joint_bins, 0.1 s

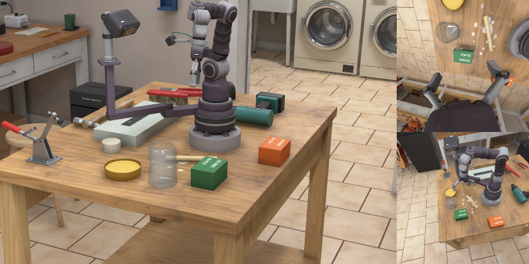R joints -31 15 -91 90 -59 69 -63, 201 -144 1106, 14 -14 -98, -88 44 -19, 92. Camera 1873 -749 1629, -88 32 -35, 34 94 1

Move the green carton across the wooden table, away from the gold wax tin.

122 136 115 135 124 117 120 255
